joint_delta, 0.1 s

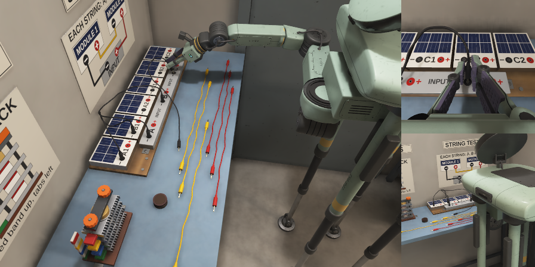R joints 100 97 -83 109 -96 44 19, 751 -341 81, 79 -4 -61, -5 -100 0, 12. Torso joints 575. Camera 499 699 806, 8 -67 -74, -99 -12 -1

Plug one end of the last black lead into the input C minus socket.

R493518505486542538482490
